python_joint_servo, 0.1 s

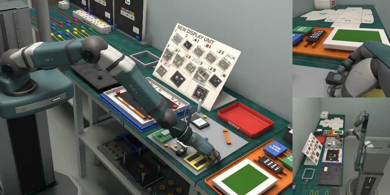R joints -36 65 71 -9 57, 669 495 21, 7 68 -73, 100 -10 0, 19, tips 15 23 124, 15 70 125, 6 43 74. Torso joints 575. Base. Camera 1296 -359 900, -66 53 -53, 61 79 4
arm.servo_j([-0.636, 1.127, 1.233, -0.161, 0.996])
arm.gripper.move(0.019)
arm.move_thumb(0.015, 0.023, 0.124)
arm.move_index(0.015, 0.070, 0.125)
arm.move_middle(0.006, 0.043, 0.074)
torso.move(0.575)
base.move(0.000, 0.000, 0.000)

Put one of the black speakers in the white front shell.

arm.servo_j([-0.635, 1.126, 1.235, -0.162, 0.996])
arm.gripper.move(0.015)
arm.move_thumb(0.015, 0.028, 0.124)
arm.move_index(0.015, 0.066, 0.125)
